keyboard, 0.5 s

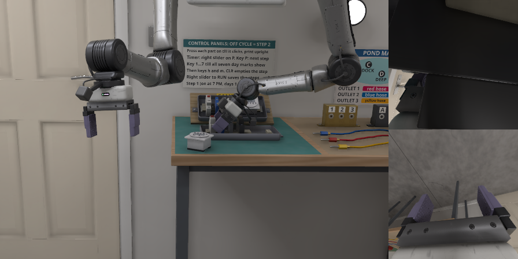R -185 237 949, 7 99 -10, -98 9 17, 94. L 87 342 1484, -64 77 -3, 4 0 -100, 79. Base. Camera 377, 0 24 97, 100 -2 0

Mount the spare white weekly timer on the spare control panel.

L> d1 r7 z10
